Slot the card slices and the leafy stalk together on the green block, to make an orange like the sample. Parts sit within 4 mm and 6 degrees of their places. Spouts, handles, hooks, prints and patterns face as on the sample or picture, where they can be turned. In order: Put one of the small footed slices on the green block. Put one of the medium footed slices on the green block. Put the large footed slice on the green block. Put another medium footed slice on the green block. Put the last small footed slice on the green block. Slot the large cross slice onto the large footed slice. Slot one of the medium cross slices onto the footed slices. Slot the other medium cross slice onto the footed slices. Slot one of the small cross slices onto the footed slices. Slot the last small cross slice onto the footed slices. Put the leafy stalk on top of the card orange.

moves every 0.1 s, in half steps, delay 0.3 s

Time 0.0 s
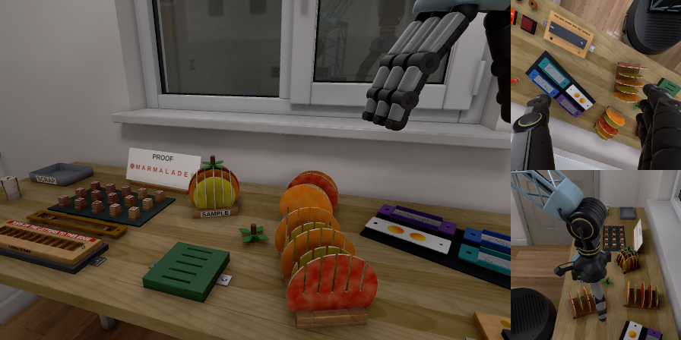C520 R564513344500600500401500489152t500408676i530590678m500590678r470590678e510382262

hold
Ri500503499r500503499
Ri500513494r500513494
Ri500520490r500520490
Ri500528483r500528483
Ri500522485r500522485
Ri500512491r500512491
Ri500506495r500506495
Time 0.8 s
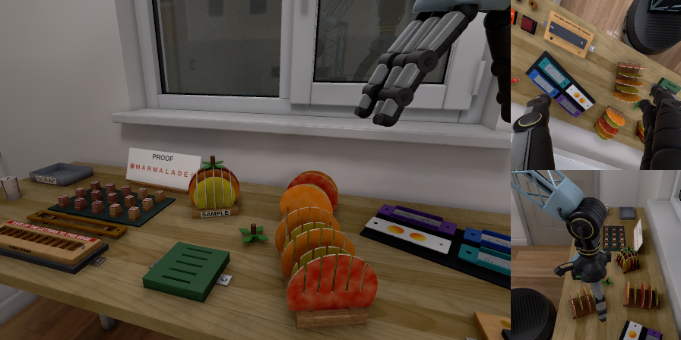C520 R564512344500600500401500489152t500408676i530606671m500590678r470606671e510382262

hold
hold
R490500503t500504500i500502498m500497500r500502498
R475500506t500507500m500493500
R453498513500502500500t500510500m500490500
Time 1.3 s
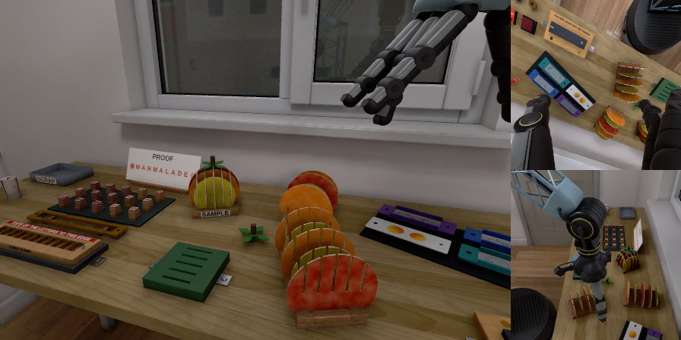C520 R564512344500600500401500489152t500407676i530623659m500590678r470623659e510382262

R431498519t500510499m500490499
R414500525500502500500t500510499m500490499
R403502530500502500500t500508500m500490500
R401516529499504502500t500507500m500495500
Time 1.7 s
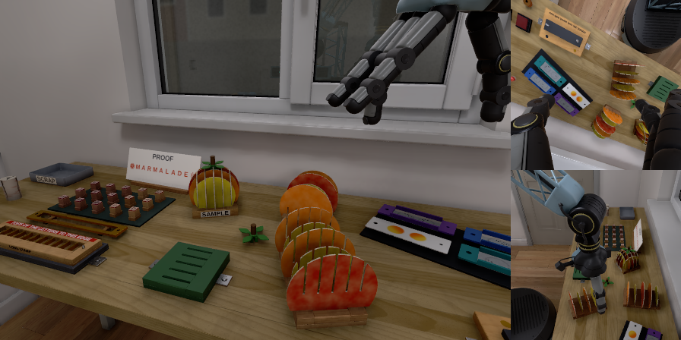C520 R557512346500600501400500490142t500416676i530622659m500581679r470622659e508380263

R405536527t500506500m500495500
R422562521499502502500t500499500m500498500
R440582517t500501501i500500499m500488501r500500499
R459592512t500498499i500502498m500498500r500502498
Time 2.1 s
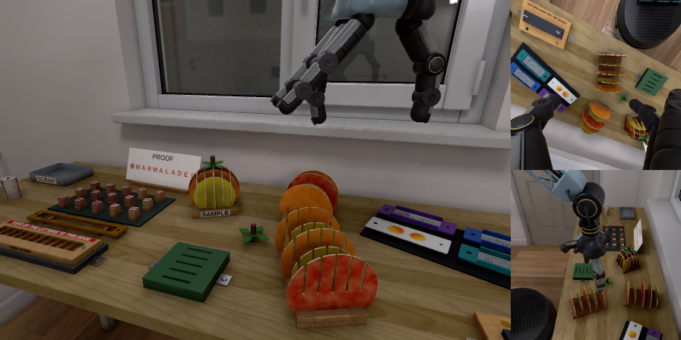C520 R538515352500600500400500492122t500426676i530622659m500571678r470622659e500375267

R472596507t500503500i500503497r500503497
R484588501t500503500m500499500
R492576501t500504500i500503497m500502500r500503497
R497556500i500503497r500503497
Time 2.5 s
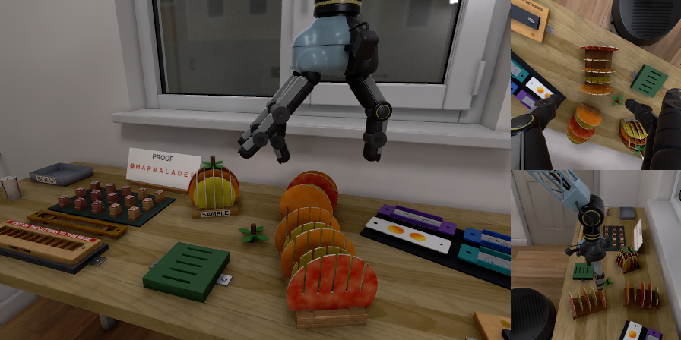C520 R527532355500600500400500493115t500426676i530620661m500564678r470620661e501379277

R500538500500502500500
R498522499i500503497r500503497
hold
Ri500503497r500503497
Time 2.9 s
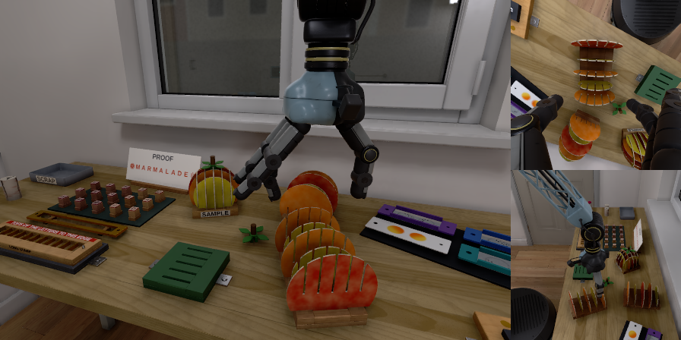C520 R525546355500600500400500493114t500430676i530619662m500567678r470619662e505387284

Ri500503497r500503497
Ri500507494r500507494
R500508500t500503500m500497500e508506499
R501524498i500506494m500496500r500506494
R501546498t500501500i500503497m500499500r500503497
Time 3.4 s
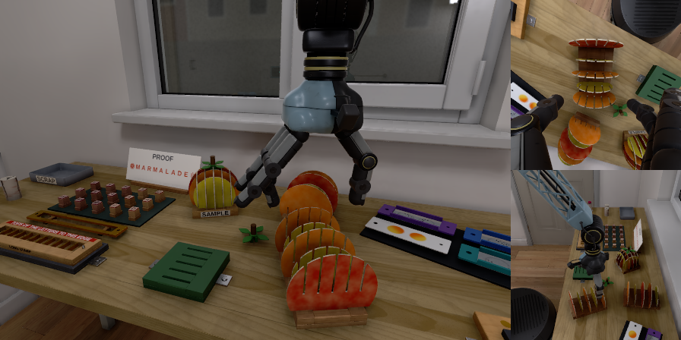C520 R525548355500600500400500494114t500430676i530617664m500567678r470617664e506389286

R501566498m500499500
R501572498501500498500t500504500i500502498m500494500r500502498
R500568497t500501500i500504496m500499500r500504496
R498552499t500502500i500504496m500498500r500504496
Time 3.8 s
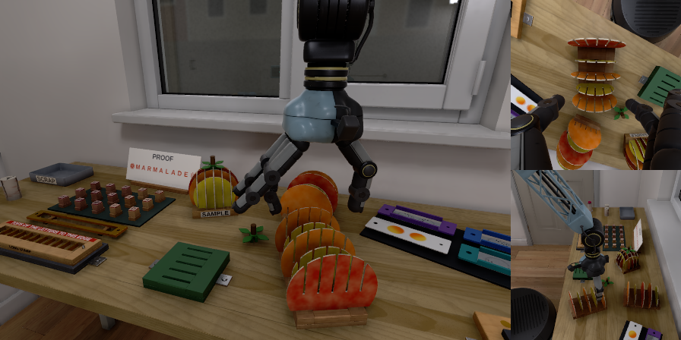C520 R525553355500600500400500494109t500432676i530621660m500564678r470621660e508392288

R498538499i500503497m500503500r500503497
R500522500
Ri500503497r500503497
Ri500503497r500503497
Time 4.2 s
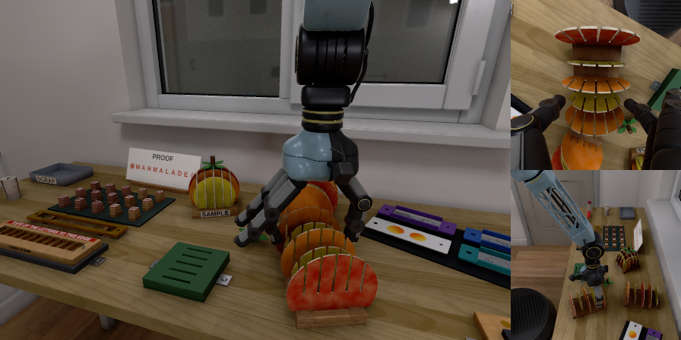C520 R525566355500600500400500494105t500433676i530620661m500562678r470620661e511400294

Ri500503497r500503497
Ri500503497r500503497
Ri500504497
R500498497
hold
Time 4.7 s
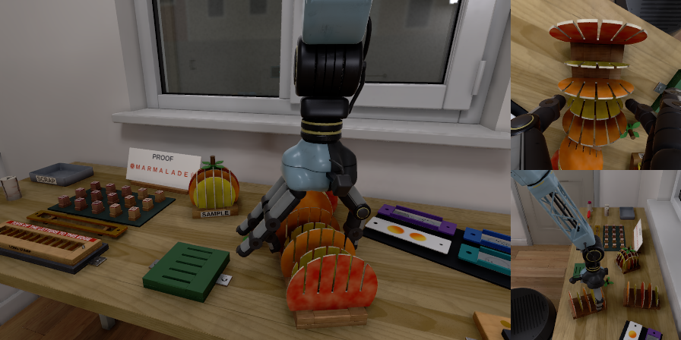C520 R525569355500600500400500494107t500434676i530617664m500564678r470617664e512402296

Ri500505496r500506495
Ri500505496
Ri500504496
Rr500508493
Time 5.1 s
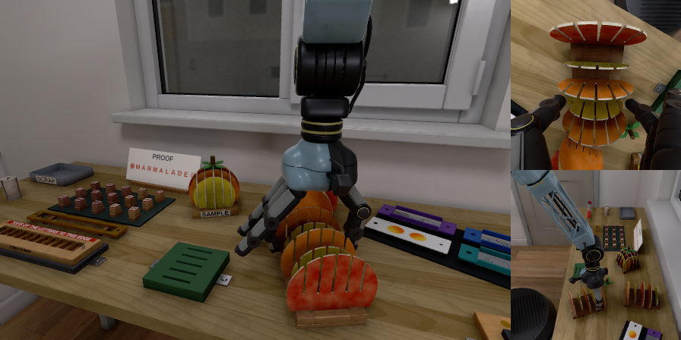C520 R525569355500600500400500494107t500434676i530620661m500564678r470615665e512401296

Rt500504500m500497500r500507494
Rt500505500m500496500
Rm500496500
Rm500495500
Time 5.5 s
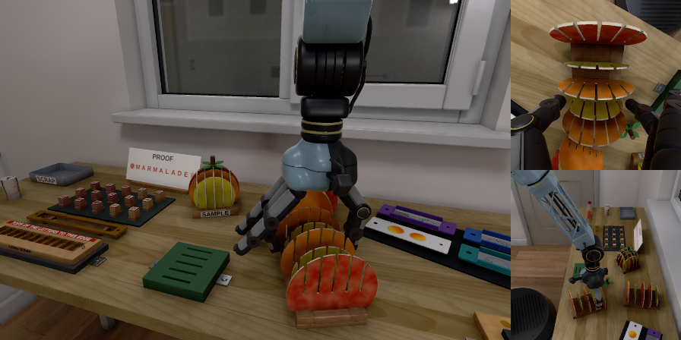C520 R525569355500600500400500494107t500434676i530621660m500564678r470620661e512401296

Rt500502500m500495500
Rt500502500m500495500
Rt500499500m500499500
Rt500501500i500502498m500496500r500498502
Rt500502500i500499500r500495504
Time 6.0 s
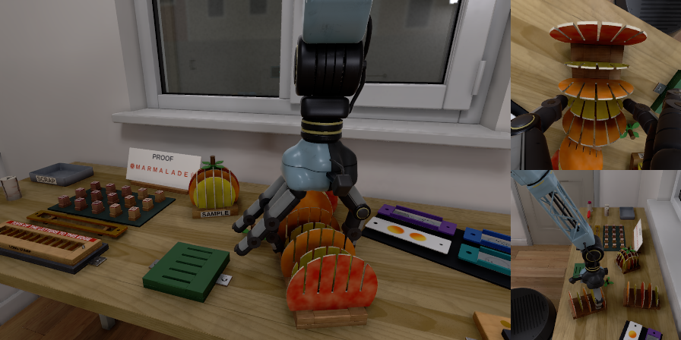C520 R525569355500600500400500494098t500438676i530620661m500559678r470625657e512401296

Rt500504500i500499501m500495500r500494505
Ri500499500r500495504
Ri500501499m500495500r500494505
Rr500494504
R498492499i500495503
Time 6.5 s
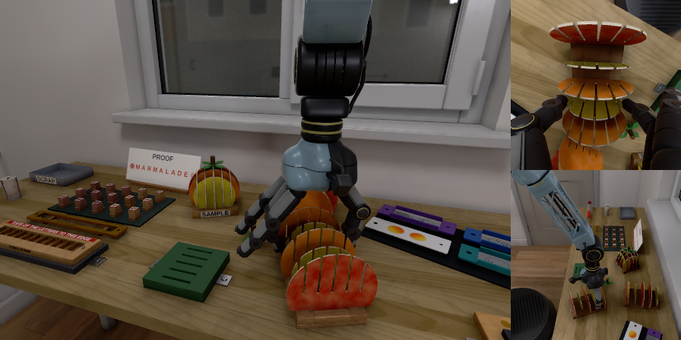C520 R525569355500600500400500494096t500438676i530617664m500557678r470620661e512401296

R498482499
R500466500i500495503r500497502
R500454500
R499440502i500499501
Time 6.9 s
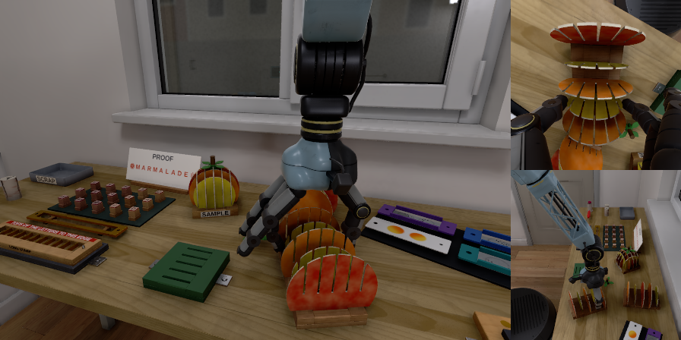C520 R525568355500600500400500494096t500438676i530614665m500557678r470613666e512401296

R500428500
R496414502
R488404503499502502500
R461410509499508502500
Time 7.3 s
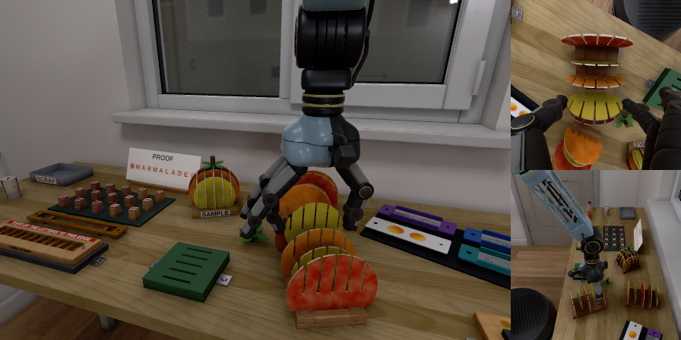C520 R525558355500600500400500494096t500438676i530611667m500557678r470610668e509395291

R429428515499516502500
R404452518498520499500
R392472522498522499500
R389490522499522502500
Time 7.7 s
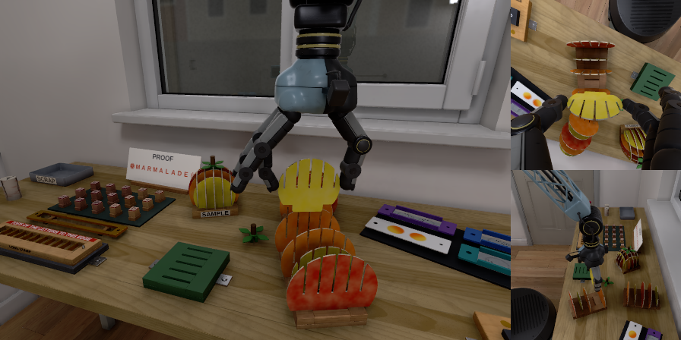C520 R520540356500600500400500497096t500438676i530611668m500557678r470610668e503384283

R390504520499522502500
R393522520499522502500
R398542519498520499500
R415564517500518500500
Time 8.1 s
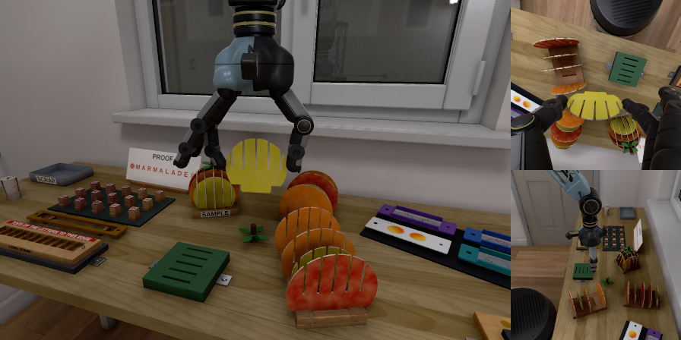C520 R498535360500600500401500513096t500438676i530611668m500557678r470610668e488376288

R436582512500514500500
R461586506500508500500
R478578503500504500500
R489560502
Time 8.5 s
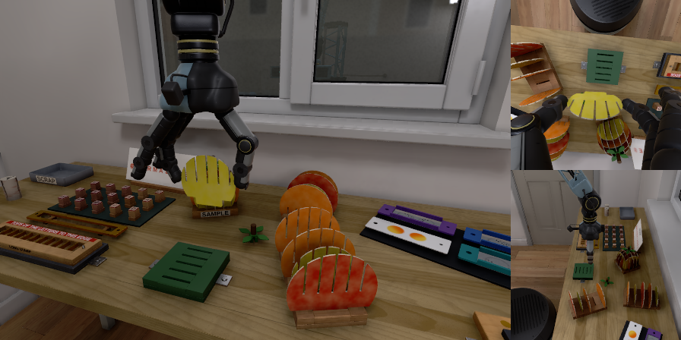C520 R478545363501600499404501528096t500438676i530611668m500557678r470610668e478377300

R496542499
R500524500
R500510500
hold
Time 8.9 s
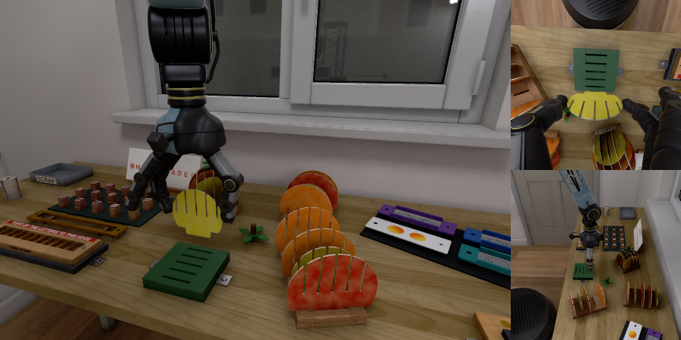C520 R474559364500600498405501531096t500438676i530611668m500557678r470610668e476386313

hold
hold
R501502498
R501512496
R502522494
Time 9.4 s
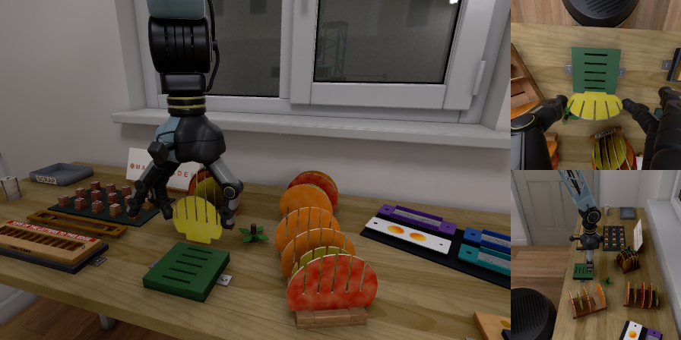C520 R474562364500600499405501530096t500438676i530611668m500557678r470610668e476388315

R501520496
R500514497
R498512499
R500514500
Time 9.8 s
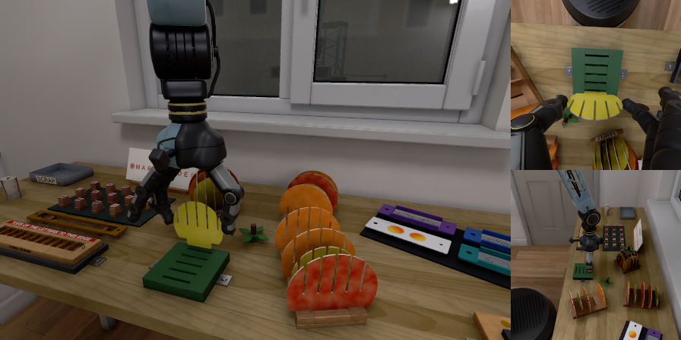C520 R474565363500600499405501530096t500438676i530611668m500557678r470610668e476390317

R502510501
hold
hold
R498506499
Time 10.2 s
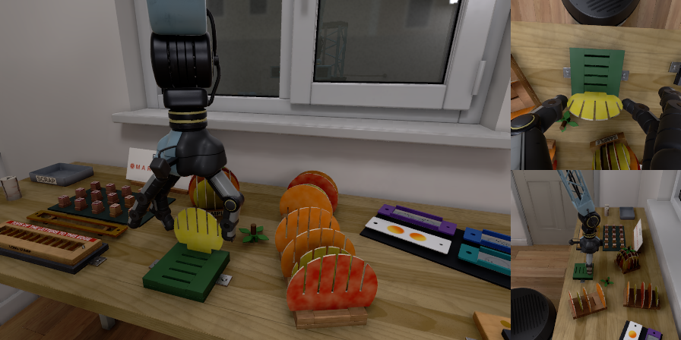C520 R474567363500600499405501530095t500438676i530611668m500557678r470610668e476392319

R498510499
R500510500
R500508500
R500506500
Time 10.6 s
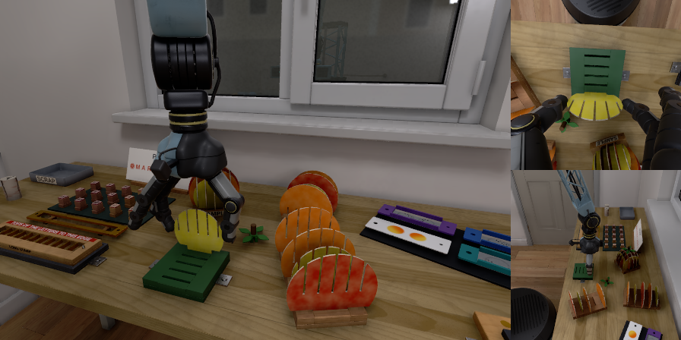C520 R474568363500600499405501530095t500438676i530611668m500557678r470610668e476392319

hold
hold
hold
Rt500502500m500498500
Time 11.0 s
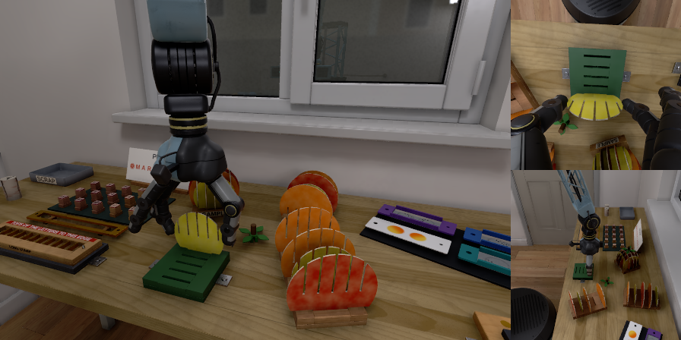C520 R474569363500600499405501530095t500438676i530611668m500557678r470610668e476393320

R500500500t500499500m500499500
R500498500m500501500
R500496500t500499500
R500484500t500499500m500501500
R500466500t500498500m500502500
R500438500t500495500i500502498m500506500r500503498
R506418499t500492500i500508494m500509500r500508494
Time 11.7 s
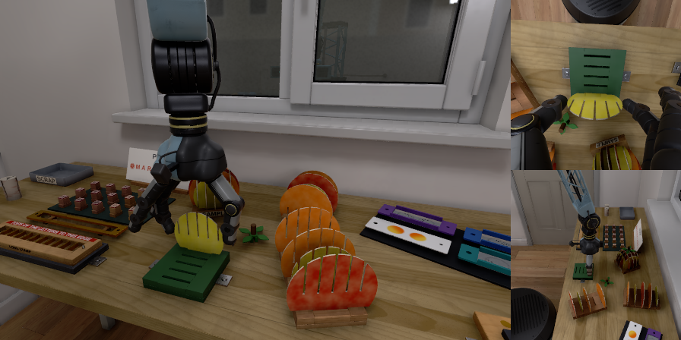C520 R474569363500600499405501530098t500437676i530611668m500558678r470610668e476393320

R527412500500494500500t500489500i500511492m500511500r500511492
R556418499500488500500t500490500m500512500r500510492
R586440499500482500500t500489500i500506495m500512500r500507495
R603464499499478502500t500493500i500503497r500504497
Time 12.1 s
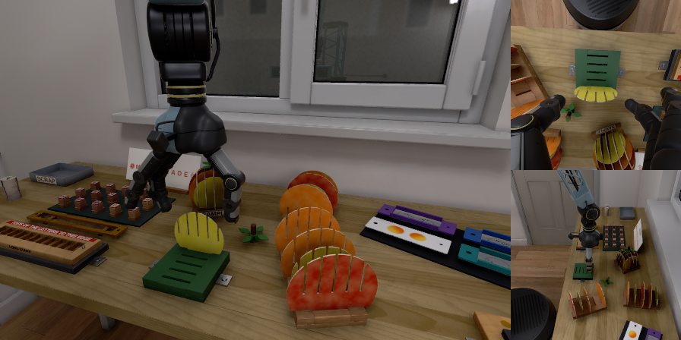C520 R475555363501600499405501530110t500432676i530615664m500565678r470615665e476385312

R614486500499476502500t500495500i500503498r500502498e580520453
R616498499500476503500
R613504499502476501500r500500499
R606506499502478501500r500505496
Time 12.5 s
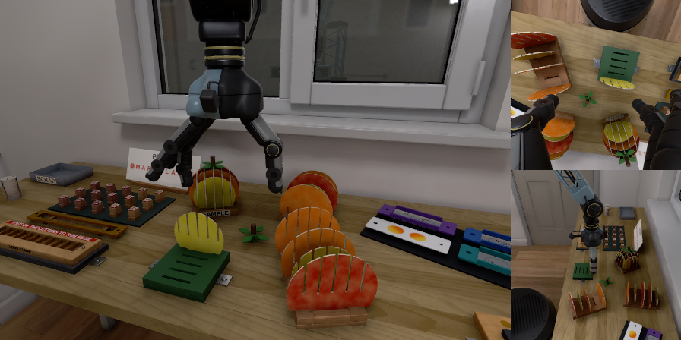C520 R493544363501600499401501516134t500421676i530623658m500578678r470625657e485380299

R590514500500480500500r500505496
R573520499501484498500
R547522500501490498500
R524522501
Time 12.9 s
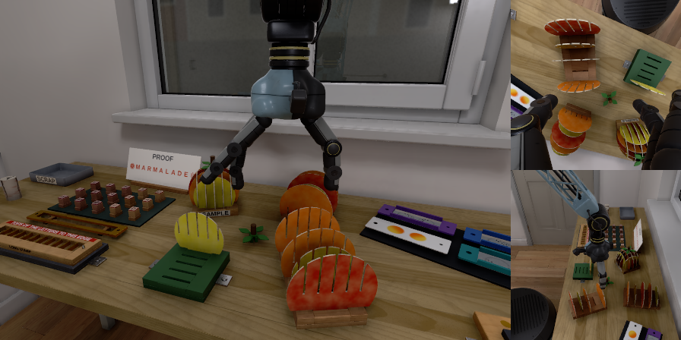C520 R515545363499600500400499499136t500419676i530625657m500578678r470621660e500387291

R510514500501498498500
hold
hold
hold
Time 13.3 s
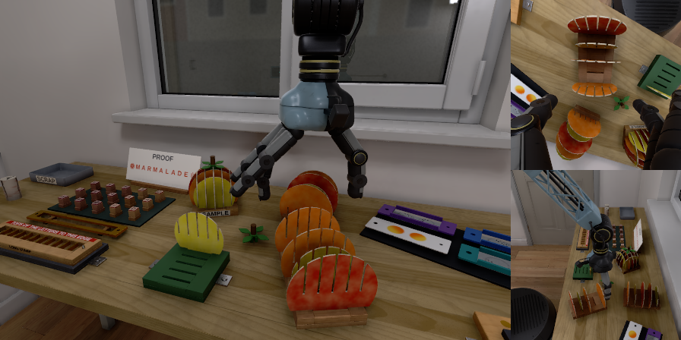C520 R524549363499600500400499493136t500419676i530625657m500578678r470625657e508392289

R499514502t500502500m500499500
R499530502t500501500
R500550500t500504501i500497502m500494501r500498502
R500560500t500501500i500500499m500499500r500499500
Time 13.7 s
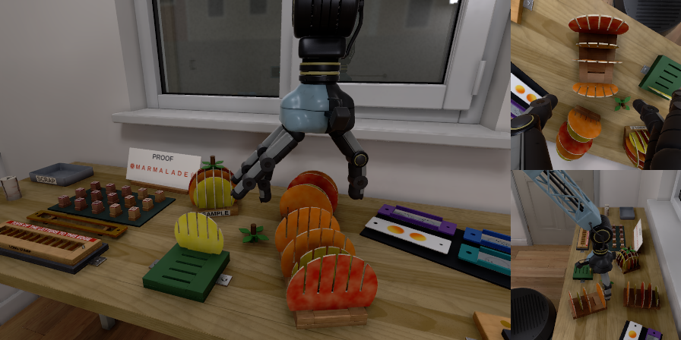C520 R524550363500600500400500492136t500419676i530625657m500578678r470625657e508393290

R498564499i500501499m500499500
R498558499t500503501i500500501m500495501r500499501
R498544499t500501499i500501500m500500499r500503497
R501528498t500502500i500499501m500497500
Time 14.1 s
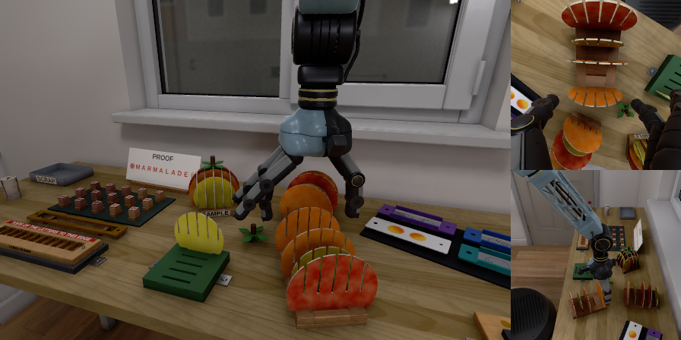C520 R525560363500600500400500493130t500422676i530623658m500575679r470623659e510398294

R500512500t500500499i500501499m500502499
hold
Ri500501499r500503497
R500500500
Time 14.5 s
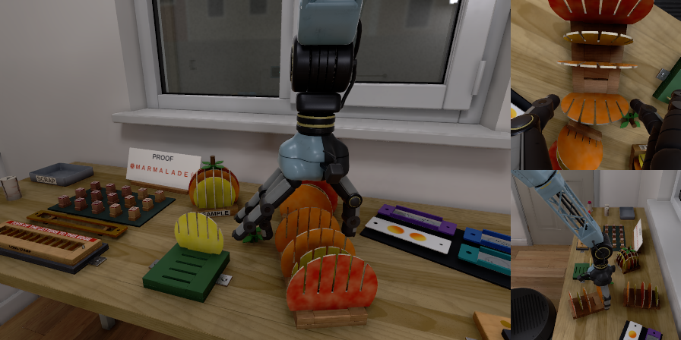C520 R524569363500600500400500493126t500423676i530624658m500573678r470620661e512404299

Rt500502500m500498500r500505495
Rt500506500m500495500
hold
Rm500495500
Rm500495500
Rt500497500m500499500
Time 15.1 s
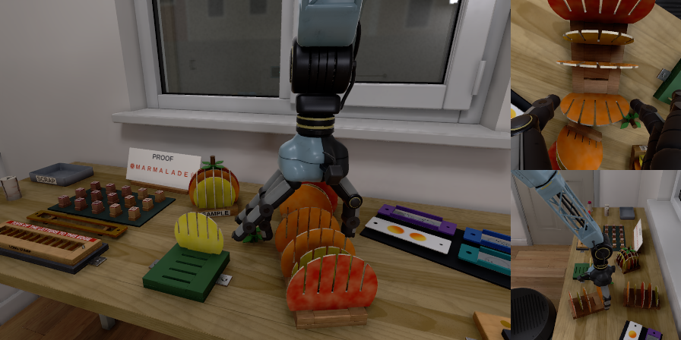C520 R524569363500600500400500492124t500425676i530625657m500572678r470619662e512404299

Rt500501501i500497502m500495501r500504497
Ri500493506m500496501r500501499
Rt500504501i500493506m500494501r500499501
Ri500493505r500497502
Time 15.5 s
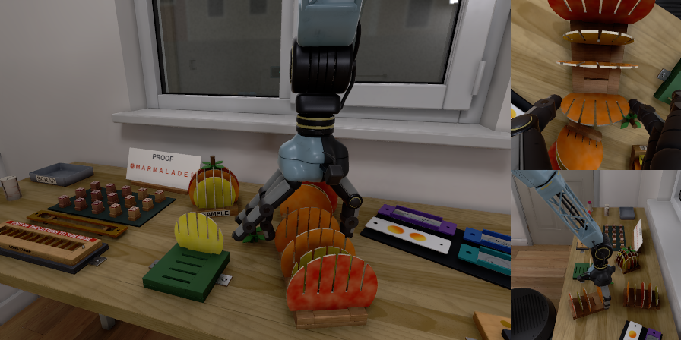C520 R524569363500600500400500492119t500427676i530625657m500569678r470619662e512404299

Ri500493505r500496503
Ri500494504
Ri500496503r500495504
R500498500
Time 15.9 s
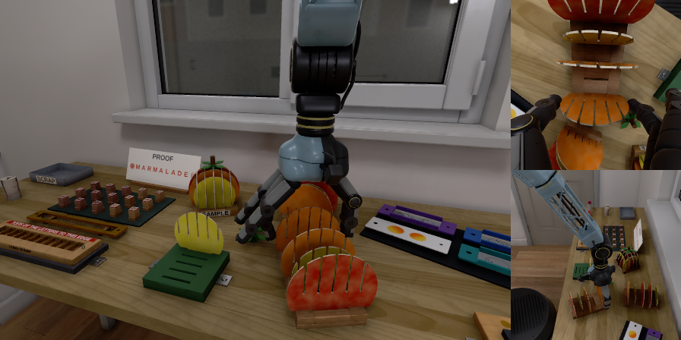C520 R524569363500600500400500492117t500427676i530617663m500567678r470619662e512404299

R500490500
R500478500
R500464500r500501499
R500452500
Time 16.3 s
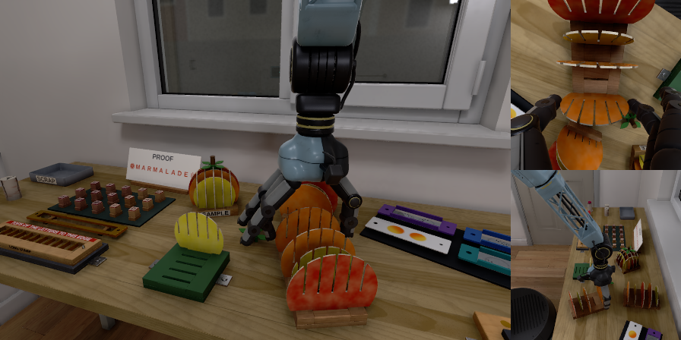C520 R524569363500600500400500492117t500427676i530612667m500567678r470615665e512404299

R500440500
R498428499r500498501
R493414500
R486408499499502502500
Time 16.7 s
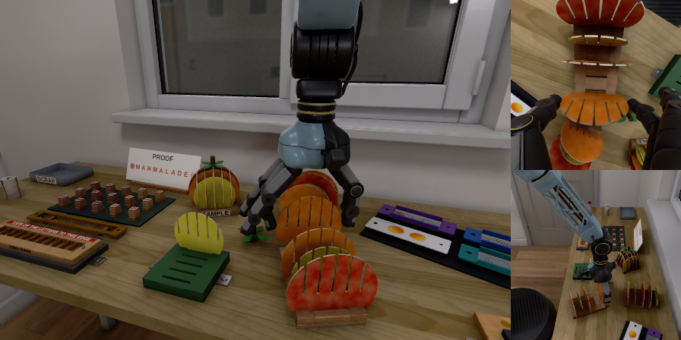C520 R524562363500600500400500492117t500427676i530611667m500567678r470613666e510400296

R460416497499508502500
R431432496497516500500
R406454495498520499500
R396472492500522500500
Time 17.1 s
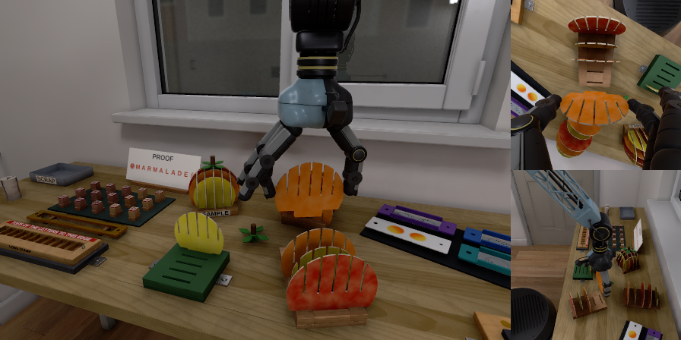C520 R523545363500600500400500493117t500427676i530611667m500567678r470611667e506389288

R393490490499522502500e443466510
R393498490499522502500e445474517
R392510492500522500500e444480525
R394520491500522500500
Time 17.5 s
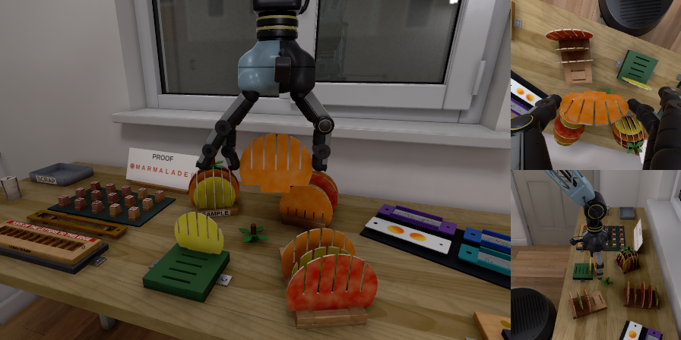C520 R506535362501600500400501506117t500427676i530611667m500567678r470611667e492378287

R404540491499520502500
R422560491499518502500
R452582494
R478590499500504500500
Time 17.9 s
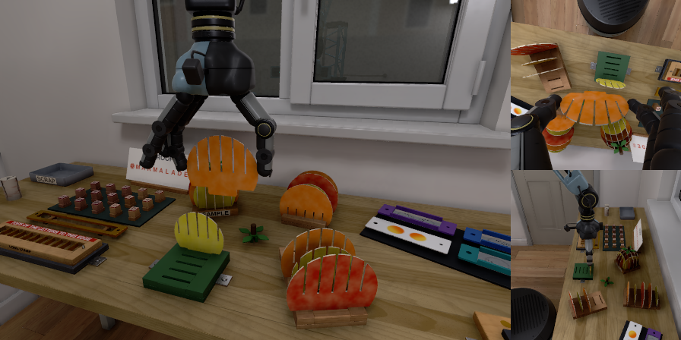C520 R484536360501600500403501522117t500427676i530611667m500567678r470611667e480374292

R496586499
R500570500
R500548500
R500532500
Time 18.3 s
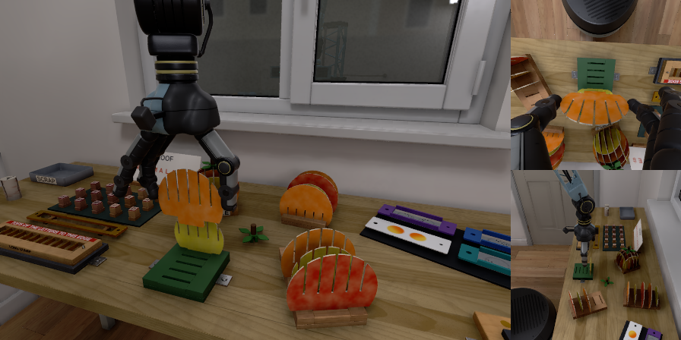C520 R472552359500600499405500531117t500427676i530611667m500567678r470611667e476380306

R501516498
hold
R500498500
hold
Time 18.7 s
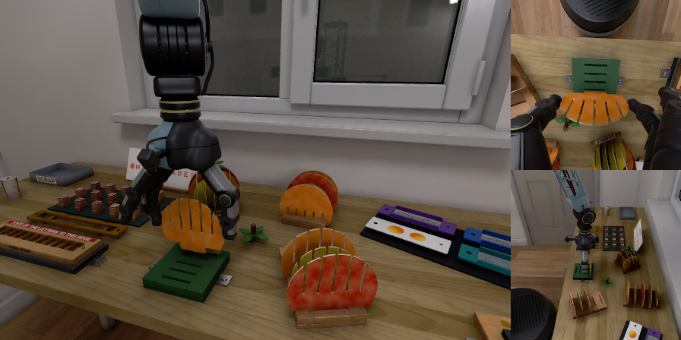C520 R472563359500600499405500531117t500427676i530611667m500567678r470611667e476388314

hold
hold
R500502500
R500506500
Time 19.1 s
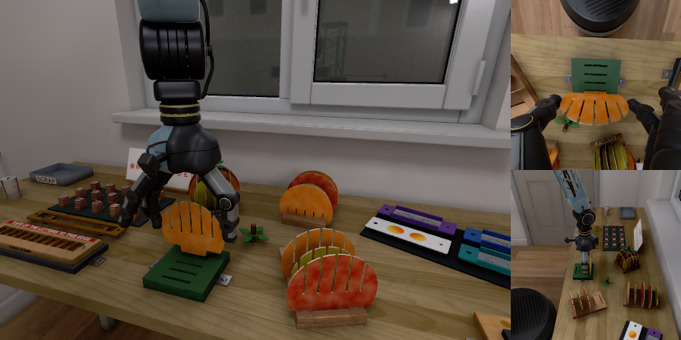C520 R472564359500600499405500531117t500427676i530611667m500567678r470611667e476388315

R502508501
R502508501
R500510500
R498514499
hold
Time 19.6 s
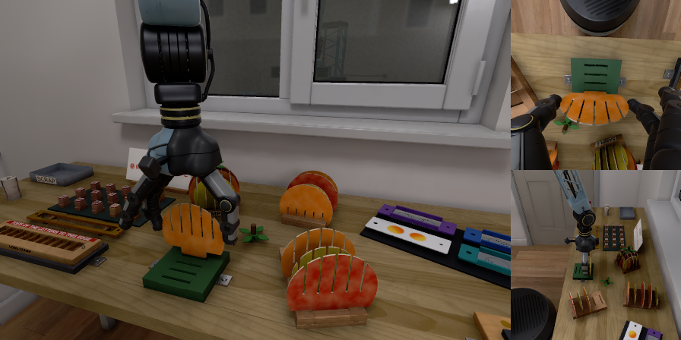C520 R473565359500600499405500531117t500427676i530611667m500567678r470611667e476389316

R500504500
hold
R500502500
hold
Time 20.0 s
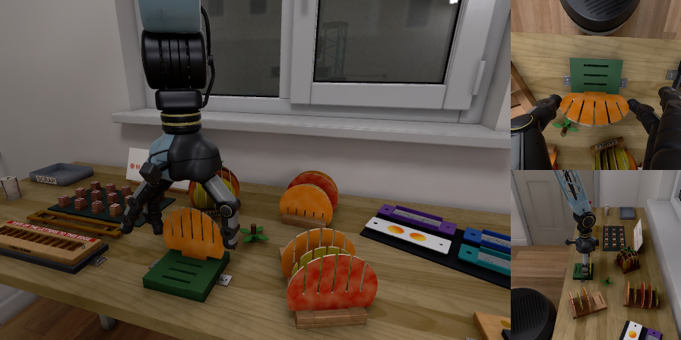C520 R473567359500600499405500531117t500427676i530611667m500567678r470611667e476390317

hold
R498500499500498497500t500509501m500487501
R498502499t500517501i500498501m500475500r500497502
Rt500524501i500493504m500464498r500493504
R500504500i500492505r500492505
